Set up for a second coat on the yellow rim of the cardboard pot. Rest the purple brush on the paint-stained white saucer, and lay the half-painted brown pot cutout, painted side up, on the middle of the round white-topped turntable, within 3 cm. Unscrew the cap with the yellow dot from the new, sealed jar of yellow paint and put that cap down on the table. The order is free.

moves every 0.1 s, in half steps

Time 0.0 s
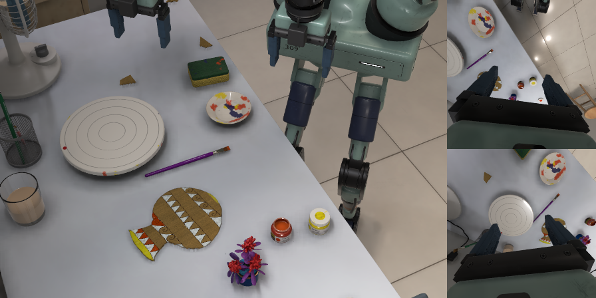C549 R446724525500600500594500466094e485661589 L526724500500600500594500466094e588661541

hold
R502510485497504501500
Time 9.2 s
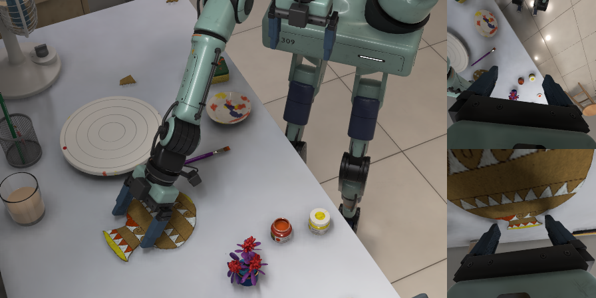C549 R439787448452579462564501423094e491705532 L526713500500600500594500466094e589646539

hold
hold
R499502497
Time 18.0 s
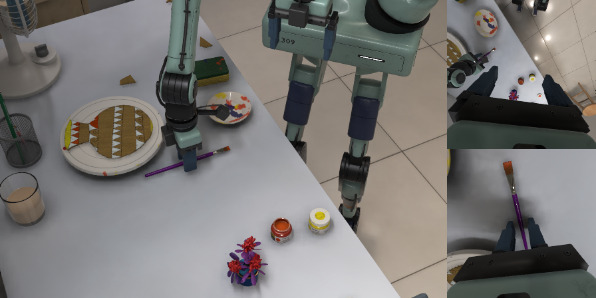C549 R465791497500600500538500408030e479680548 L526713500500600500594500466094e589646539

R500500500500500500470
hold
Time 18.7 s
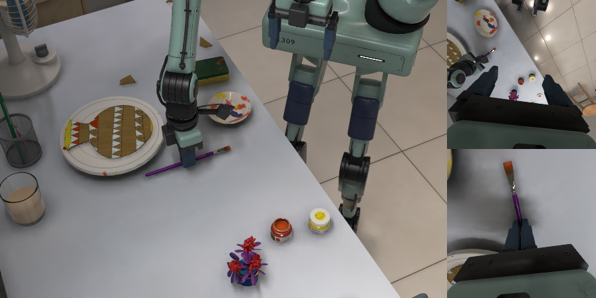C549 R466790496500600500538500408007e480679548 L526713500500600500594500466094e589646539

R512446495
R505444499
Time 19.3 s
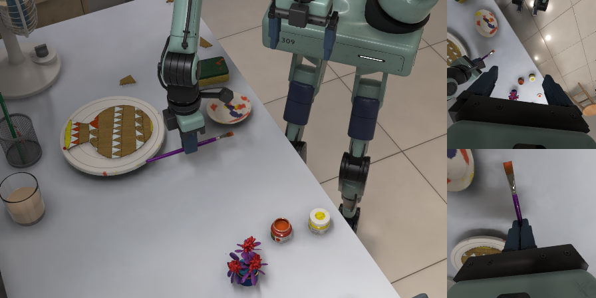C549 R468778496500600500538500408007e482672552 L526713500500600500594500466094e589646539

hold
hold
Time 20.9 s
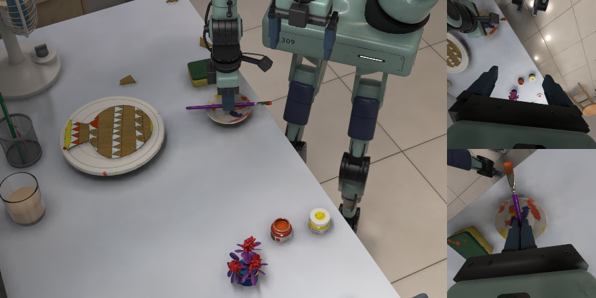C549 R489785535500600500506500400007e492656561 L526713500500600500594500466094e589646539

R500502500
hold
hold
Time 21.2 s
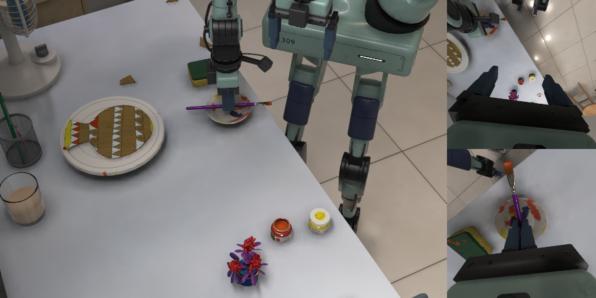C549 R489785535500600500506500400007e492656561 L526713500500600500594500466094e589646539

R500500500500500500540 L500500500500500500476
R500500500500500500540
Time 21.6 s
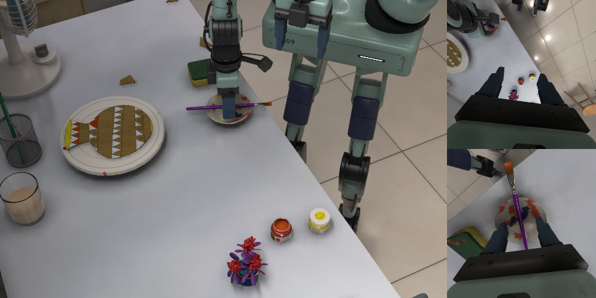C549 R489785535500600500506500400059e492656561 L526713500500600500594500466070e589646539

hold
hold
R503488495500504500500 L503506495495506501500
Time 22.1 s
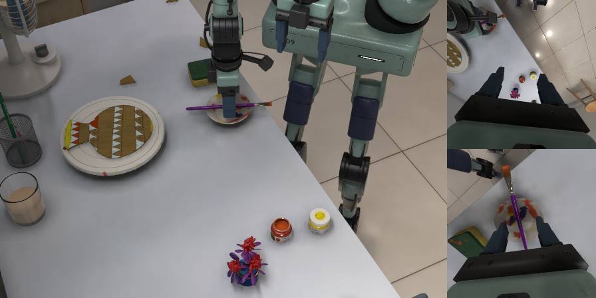C549 R489782533500600500503500400059e493655562 L526715499498600494592500461070e590646540

R536452437500528500500e522486506 L516544463458538522500
R549464415500538500500 L518552457452546528500
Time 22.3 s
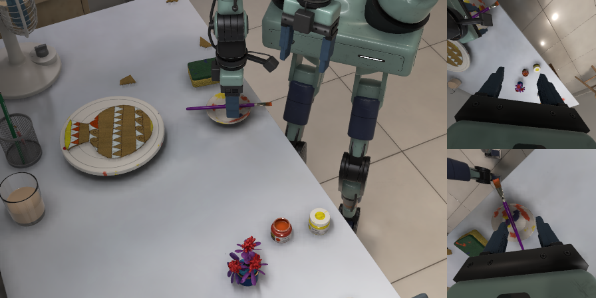C549 R493777527500600500493500400059e495653563 L528719495489598482587500450070e595644541

R554478404500542500500 L517554454451550534500
R556488401500544500500 L514554455453552538500
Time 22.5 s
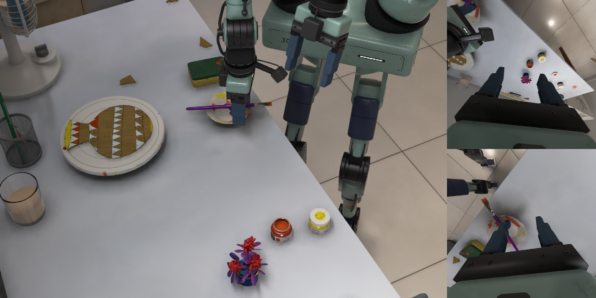C549 R498776519500600500480500402059e498654561 L529724491476592470578500437070e602643544

R557492399500544500500 L512552459455552543500
R557494399500544500500 L514556460460550546500
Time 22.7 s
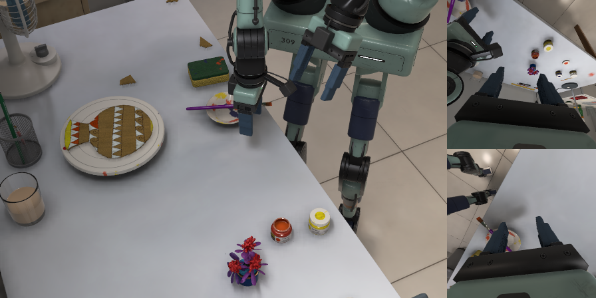C549 R503775510500600500467500406059e503656556 L530729488459584464566500425070e607642545

R557494399500544500500 L520564456463544548500
R557496399498544499500 L528576447466532547500
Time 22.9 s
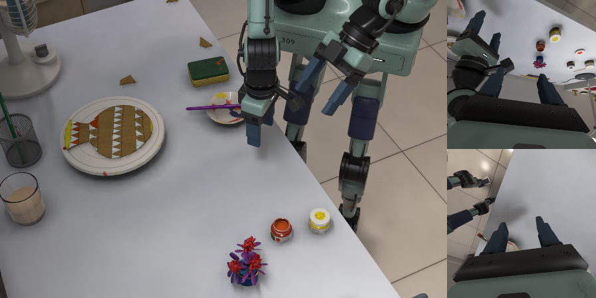C549 R508774501500600501454501411059e508659551 L532735484443573462555500417070e611643543

R557496399498544499500 L538592437469520547500
R556496401498544499500 L545604429472512546500
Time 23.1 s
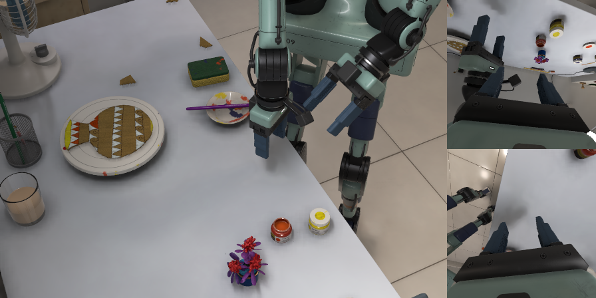C549 R513774492500600500442500418059e512662547 L535743478431560460550500414070e610647536

R556496401500544500500 L550610425474508545500
R557496399500542500500 L550612425476506546500
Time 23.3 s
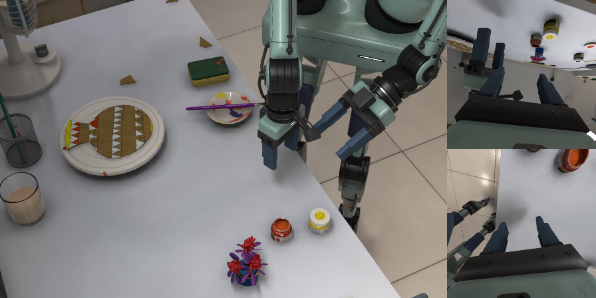C549 R518774483500600500432500427059e517667543 L540753472423547457548500412070e609655524

R559496400500542500500 L549612427476506546500
R556498401499542502500 L541610431477506544500
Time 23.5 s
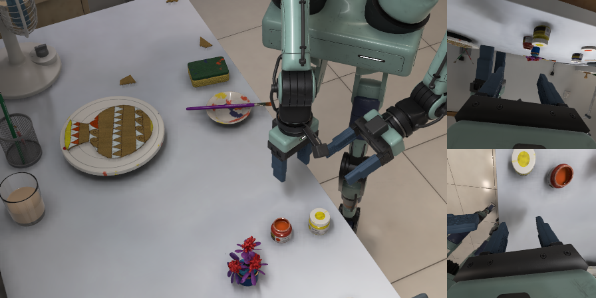C549 R524773474500600501423501436059e522673538 L544763465416533456546500411070e609669511

R554500404499542502500 L529606436478506543500
R548506412497538501500 L511596449481506537500
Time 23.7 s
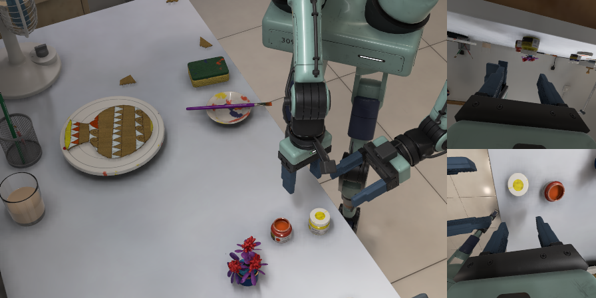C549 R529773466499600501415500447059e526680534 L547773460412519456545500410070e610685502

R541514424498532499500 L497586461484504532500
R529522445498524499500 L484566472488502525500
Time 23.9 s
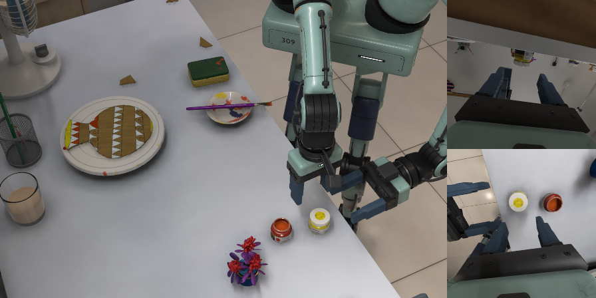C549 R532775459500600501410500456059e529689531 L546780456410508457543500410070e611700498

R520528465498516499500 L481550480492502518500
R510524483 L484530488493502512500
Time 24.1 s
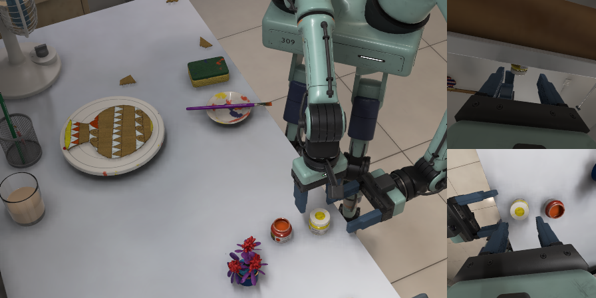C549 R534777457500600500408500460059e530696529 L544784455409502458542500409070e610710496

hold
L497506498
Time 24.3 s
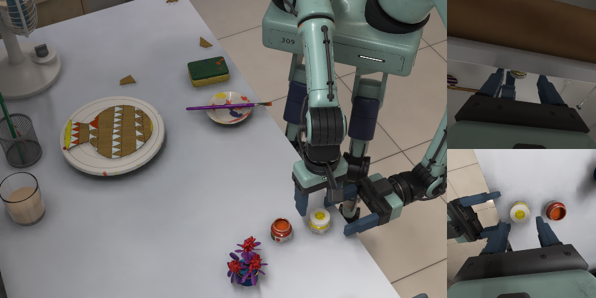C549 R534779456500600500408500460059e530698528 L544786454409500458542500409070e610714496

hold
hold
hold
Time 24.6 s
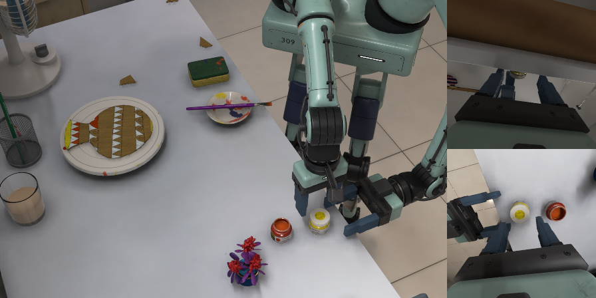C549 R534779456500600500408500460059e530698528 L544786454409500458542500409070e610714496

L481506496502498501494
L464510491
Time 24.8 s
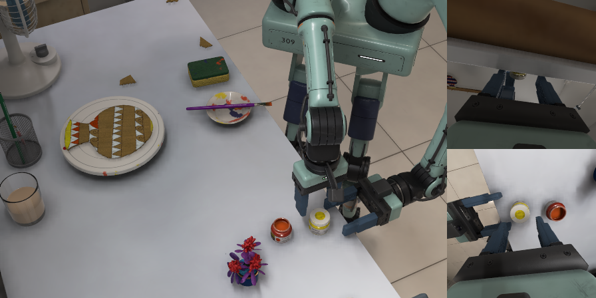C549 R534778456500600500408500460059e530698528 L542786454410500457543500410064e610714496

L451512486
L454506483
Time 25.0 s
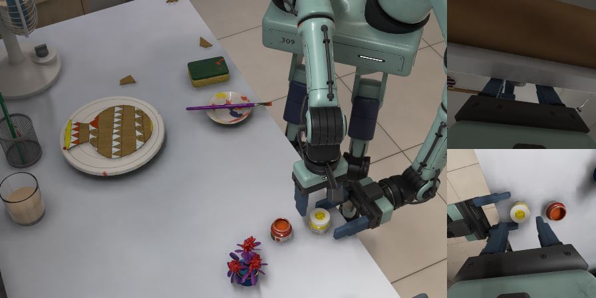C549 R534778456500600500408500460059e530698528 L538787452410500457543500410064e607716496

L462504485
L470502488
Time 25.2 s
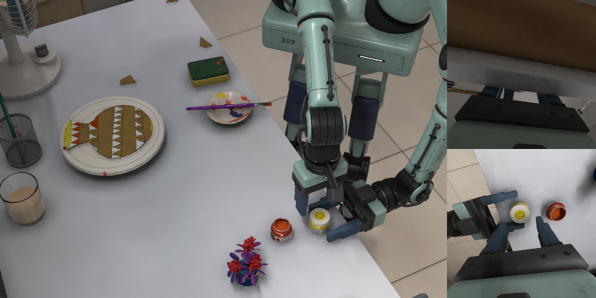C549 R534778456500600500408500460059e530698528 L535787451410500457543500410064e605717496

hold
hold
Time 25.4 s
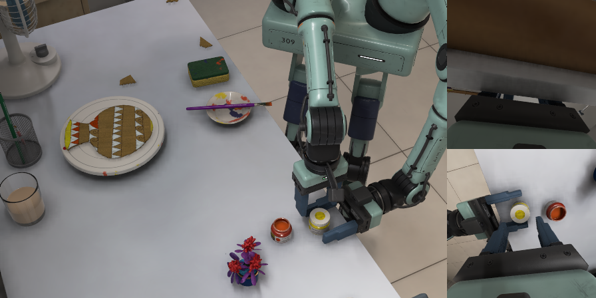C549 R534778456500600500408500460059e530698528 L533788450410500457543500410064e604718496

hold
hold
L500500500500500500460
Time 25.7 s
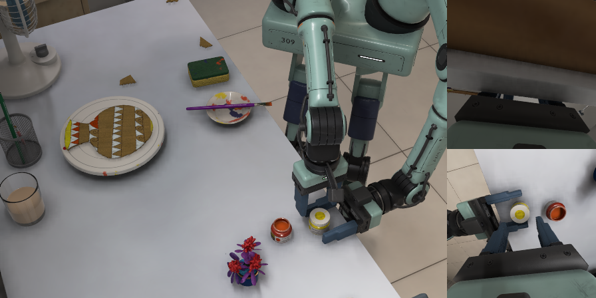C549 R534778456500600500408500460059e530698528 L533788450410500457543500410064e604718496

L500500500500500500460
L500500500500500500460
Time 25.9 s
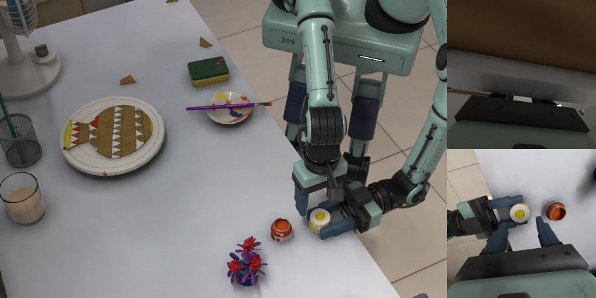C549 R534778456500600500408500460059e530698528 L533788450410500457543500410042e604718496

L500500500500500500490
L497500505500500500490
L491496516500500500490
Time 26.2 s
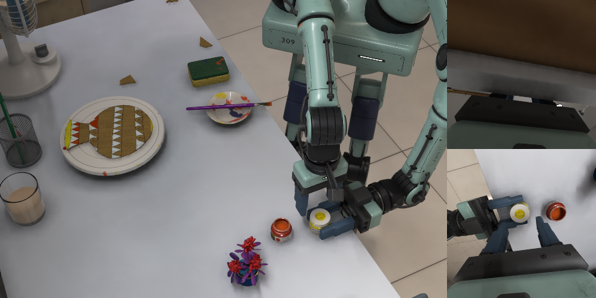C549 R534778456500600500408500460059e530698528 L533788451410500457543500410042e604718496

L489496524
L489500524
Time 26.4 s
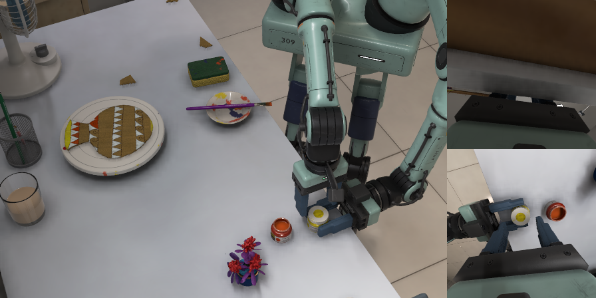C549 R534778456500600500408500460059e530698528 L532787453410500457543500410042e603717496

L493504517
hold
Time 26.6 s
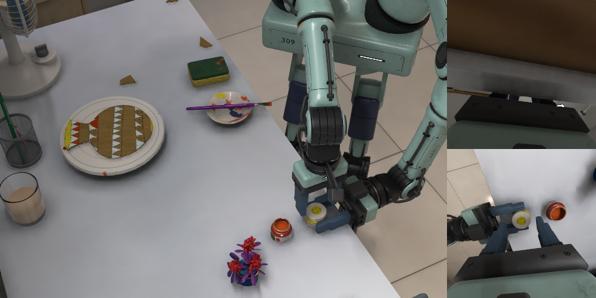C549 R534778456500600500408500460059e530698528 L531788454410500457543500410042e603717496

hold
hold
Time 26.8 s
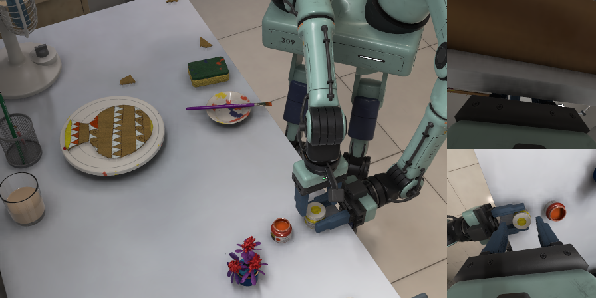C549 R534778456500600500408500460059e530698528 L531788455410500457543500410042e603717496

R502512497
R503524495
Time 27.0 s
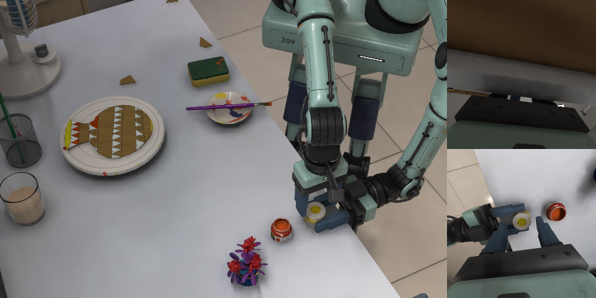C549 R534779456500600500408500460059e530698528 L531788455410500457543500410042e603717496

R503530495
R500524496
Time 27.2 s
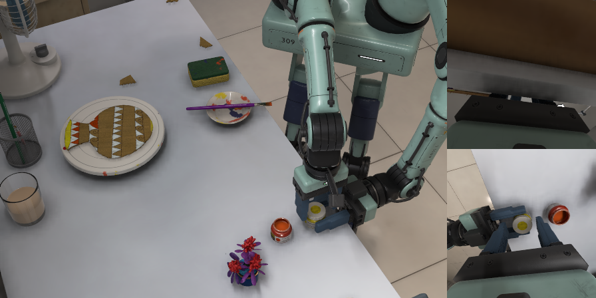C549 R534782456500600500408500460059e530701527 L531788455410500457543500410042e603717496

R499514497
hold
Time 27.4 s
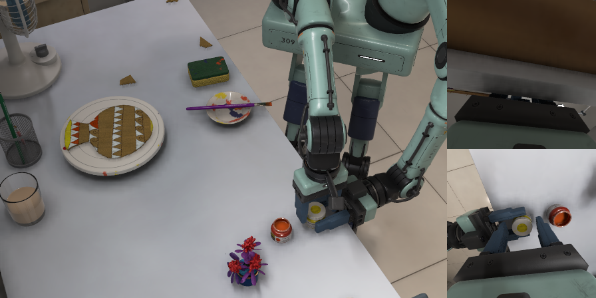C549 R534783455500600500408500460059e530703527 L531788455410500457543500410042e603717496

hold
hold
R500500500500500500460
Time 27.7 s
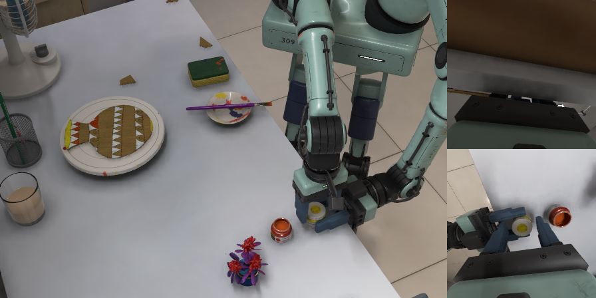C549 R534783455500600500408500460059e530703527 L531788455410500457543500410042e603717496

R500500500500500500460
R500500500500500500460
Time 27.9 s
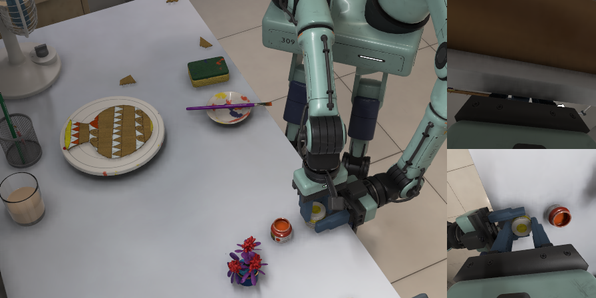C549 R534783455500600500408500460040e530703527 L531788455410500457543500410042e603717496

R502500501500500500490
R502500501502492501490
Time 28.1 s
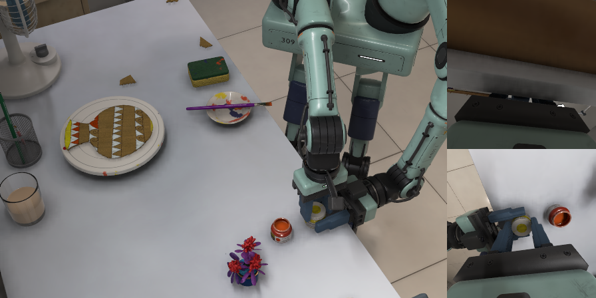C549 R534783455500600500408500460040e530703527 L531788455410500457543500410042e603717496

R502500501502476501490
R502500501500452500500
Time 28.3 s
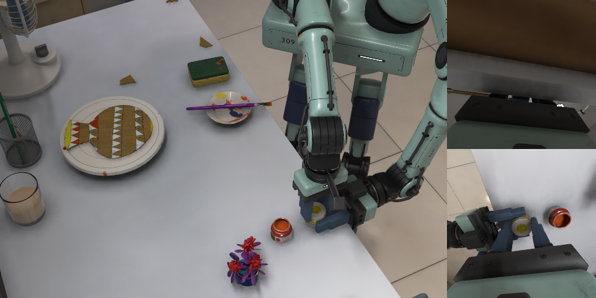C549 R534783455500600500410500455040e530703527 L531788454411500455545500411042e603717496

R501500503500426500500
R499500502500398500500
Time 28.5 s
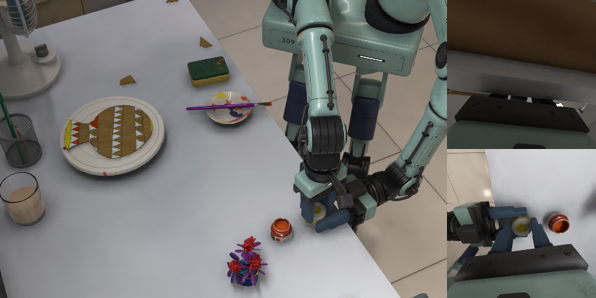C549 R535783455500600500422500437040e530703527 L531788454411500454546500411042e603717496

R499500502502378501500
R499500502500366500500
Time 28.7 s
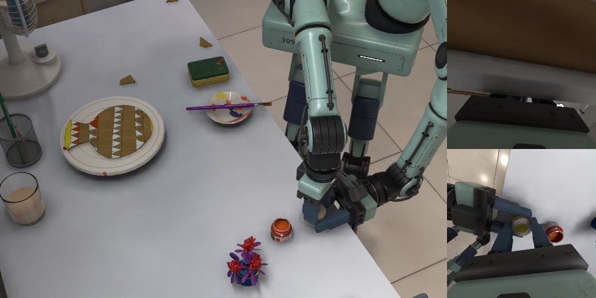C549 R535783456500600500452500412040e529703527 L531788455410500456544500410042e603717496

R498500499500364500500
R498500499500366500500
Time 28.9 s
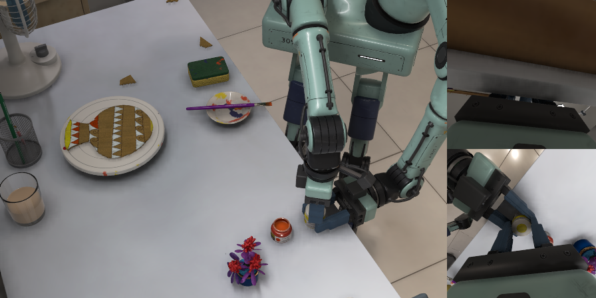C549 R535783456500600500491500400040e528703527 L531788455410500457543500410042e603717496

R499500497500366500500
R499500497500368500500
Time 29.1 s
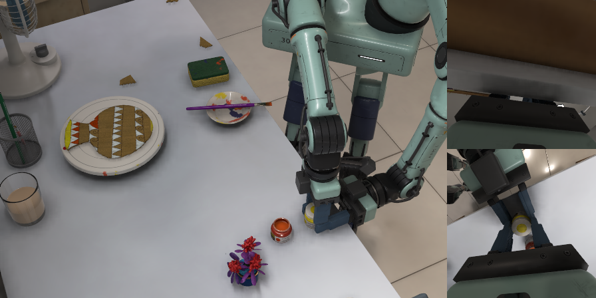C549 R535783456500600501531501405040e527703527 L531788454410500457543500410042e603717496

R498500496498368499500
R499500495498366499500
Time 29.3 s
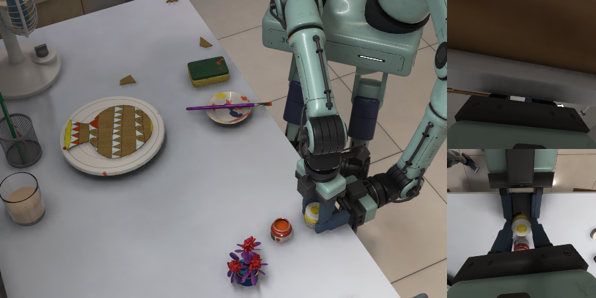C549 R534783456500600501566501425040e526703527 L531788454410500457543500410042e603717496

R499500495498366499500
R500500496498366499500
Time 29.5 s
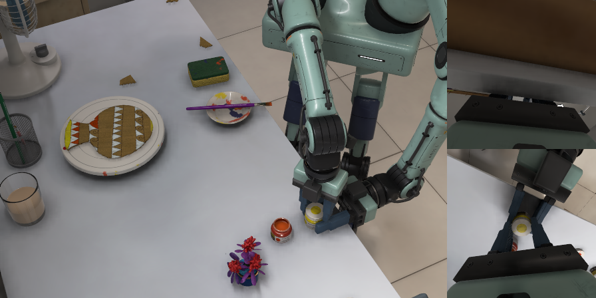C549 R534783456500600501591501457040e524704527 L531788454410500457543500410042e603717496

R500500496498368499500
R500500496498368499500
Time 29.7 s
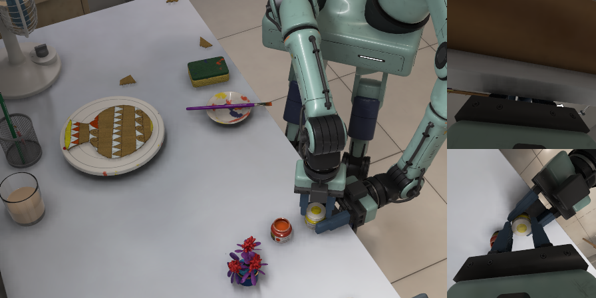C549 R534783456500600501600500497040e523704527 L531788454410500456544500410042e603717496

R503500495498366499500
R503500495498366499500
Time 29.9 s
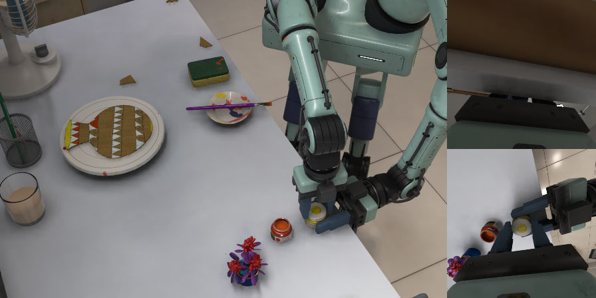C549 R534783456499600501593500537040e522704526 L531788454410500456544500410042e603717496

R503500495498366499500
R505500496499368497500
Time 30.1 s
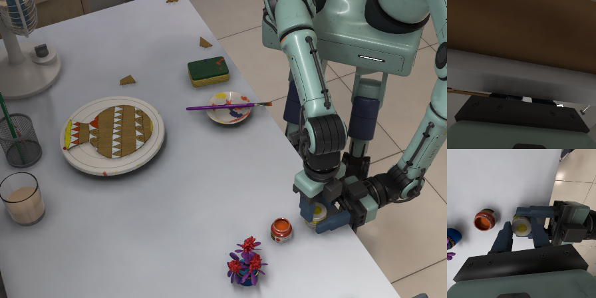C549 R534783456499600501571500570040e522704526 L531788454410500456544500410042e603717496

R505500496499366497500
R505500496499366497500
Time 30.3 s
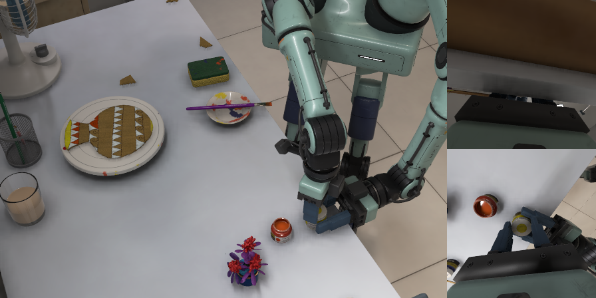C549 R534783456499600501537500593040e521705526 L531788454410500456544500410042e603717496

R505500499499366497500
R505500499499368497500
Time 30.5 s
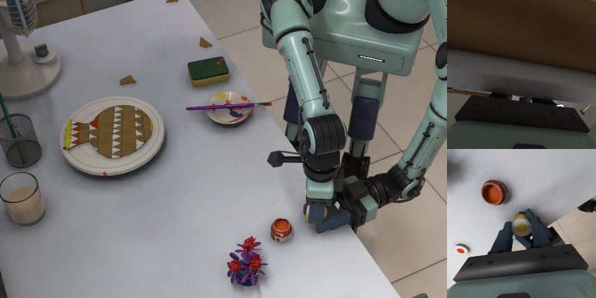C549 R534783455499600500507500600040e520705526 L531788454410500456544500410042e603717496

R505500499499366497500
R505500499501376498500
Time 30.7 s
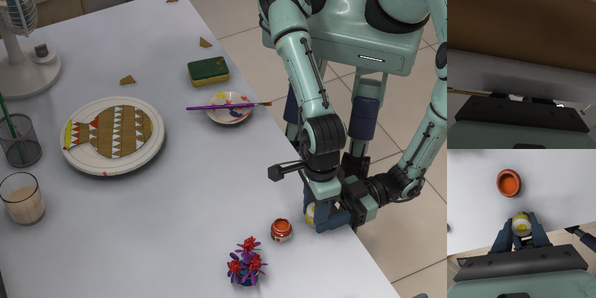C549 R534783455499600500458500591040e519705526 L531788454410500457543500410042e603717496

R504500500501394498500
R504496500500426500500
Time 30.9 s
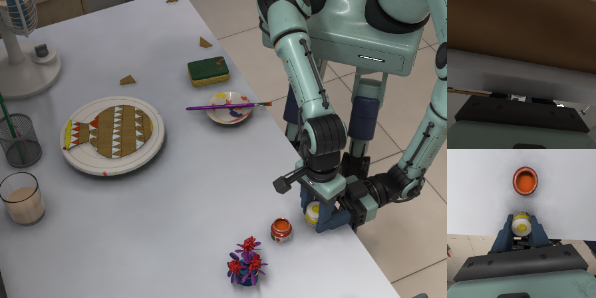C549 R534783455500600500432499573040e519706526 L531788454410500457543500410042e603717496

R504490500498458499500
R504488500
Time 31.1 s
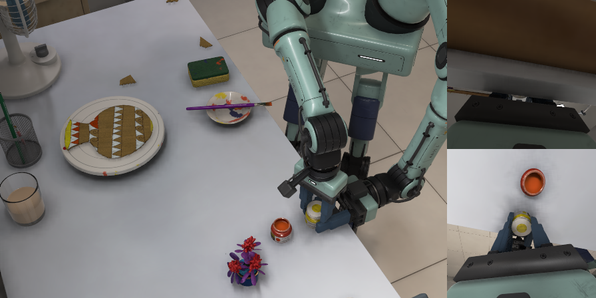C549 R534782455499600500424500565040e518706526 L531788455410500457543500410042e603717496

hold
R500496500
